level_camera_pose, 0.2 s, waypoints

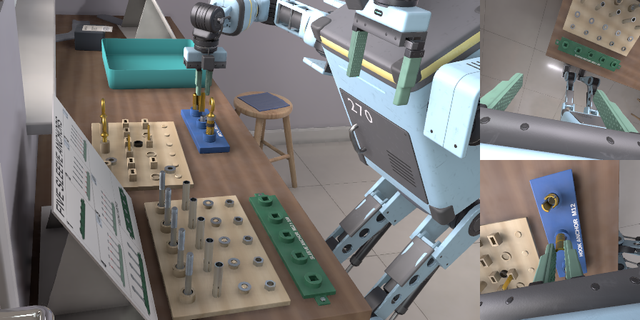R -55 565 1458, 0 100 0, 96 0 29, 14. L 235 270 795, 0 100 0, -41 0 91, 110. Base. Camera 689, 4 47 88, 100 -9 0
R486641614500600500596500529014 L559568449500600500459500591110 B500500500

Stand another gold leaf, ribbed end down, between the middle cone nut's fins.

R486642614500600500596500529000
